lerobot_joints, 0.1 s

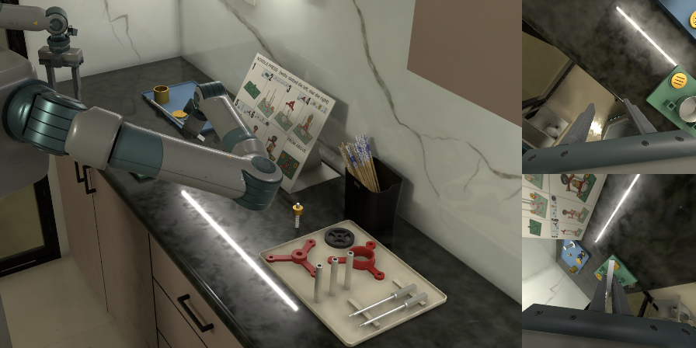R joints 58 47 -64 118 70 -57 136, 607 -87 188, 33 62 -71, -85 -13 -51, 11. L joints 88 64 -98 100 -93 80 -113, 577 440 139, 0 1 -100, 50 -87 0, 67. Torso joints 769. Base. Camera -674 -1359 1140, 67 53 -52, 63 -78 1
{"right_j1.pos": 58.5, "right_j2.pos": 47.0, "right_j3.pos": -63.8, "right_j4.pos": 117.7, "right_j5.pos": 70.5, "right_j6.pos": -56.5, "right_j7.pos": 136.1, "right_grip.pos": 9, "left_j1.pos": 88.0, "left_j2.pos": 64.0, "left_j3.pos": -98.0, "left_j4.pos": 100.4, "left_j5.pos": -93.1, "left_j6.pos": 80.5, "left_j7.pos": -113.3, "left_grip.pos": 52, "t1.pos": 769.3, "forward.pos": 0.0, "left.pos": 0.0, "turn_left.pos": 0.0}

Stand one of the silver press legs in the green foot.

{"right_j1.pos": 52.6, "right_j2.pos": 37.5, "right_j3.pos": -62.5, "right_j4.pos": 114.3, "right_j5.pos": 63.2, "right_j6.pos": -50.1, "right_j7.pos": 148.6, "right_grip.pos": 0, "left_j1.pos": 88.0, "left_j2.pos": 64.0, "left_j3.pos": -98.0, "left_j4.pos": 100.4, "left_j5.pos": -93.1, "left_j6.pos": 80.4, "left_j7.pos": -113.3, "left_grip.pos": 52, "t1.pos": 769.2, "forward.pos": 0.0, "left.pos": 0.1, "turn_left.pos": 0.0}
